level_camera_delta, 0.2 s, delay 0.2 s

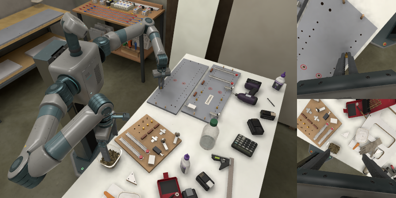R -180 806 509, 0 100 -1, -13 -1 -99, 122. L 77 1112 1227, 0 100 0, -97 -1 -24, 10. Base. Camera 1971, -1 71 70, 100 2 0

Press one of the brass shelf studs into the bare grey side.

R500500500500500500500 L501508502500501500490 B500500500
